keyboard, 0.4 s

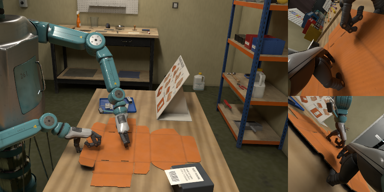R -204 649 960, 33 94 6, 93 -34 17, 26, tips 18 18 106, 16 75 108, 6 43 74. L -63 657 1024, 18 98 1, -26 4 96, 26, tips 16 -19 106, 16 -75 108, 6 -44 74. Base. Camera 657, 1 38 93, 100 -4 0

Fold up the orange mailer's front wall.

R> d3 r7 w8 j1
